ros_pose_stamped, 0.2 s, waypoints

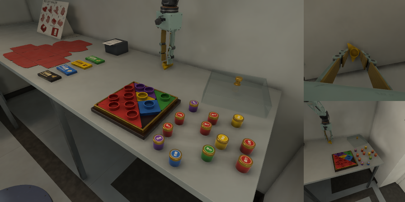R 1012 -230 872, 0 0 -100, 34 94 0, 51. Base. Camera 203 -745 1236, 65 50 -57, 61 -79 1
pose: {position: {x: 1.0123, y: -0.2303, z: 0.8725}, orientation: {x: -0.172, y: -0.985, z: 0.002, w: 0.001}}
gripper: {position: 0.0512}
base: {forward: 0.0000, left: 0.0000, turn_left: 0.000}

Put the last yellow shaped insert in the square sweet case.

pose: {position: {x: 1.0130, y: -0.2315, z: 0.8605}, orientation: {x: -0.172, y: -0.985, z: 0.002, w: 0.000}}
base: {forward: -0.0001, left: 0.0000, turn_left: 0.000}
